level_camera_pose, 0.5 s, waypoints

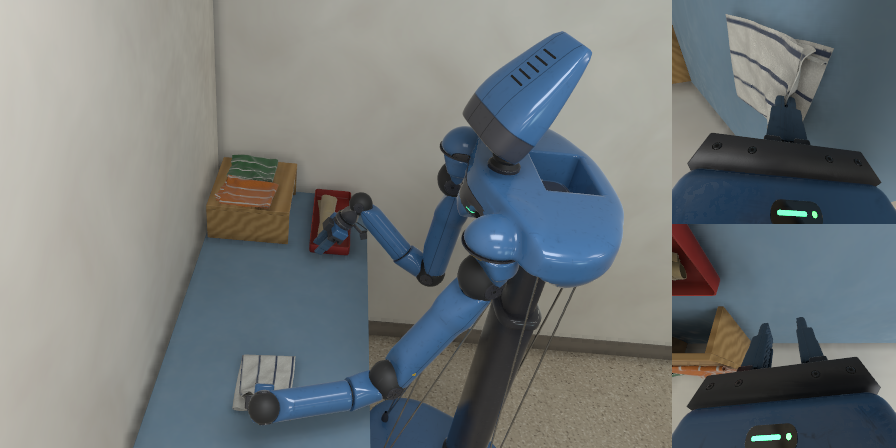R 51 1269 1606, -55 84 2, 12 10 -99, 35. L -84 1369 1043, -7 74 67, -1 67 -74, 3. Base. Camera 2245, 5 59 81, 100 -9 0
R513817652445584502512510401035 L479842511493574567499567426003 B500500500

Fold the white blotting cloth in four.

L479844509493572569499569428000
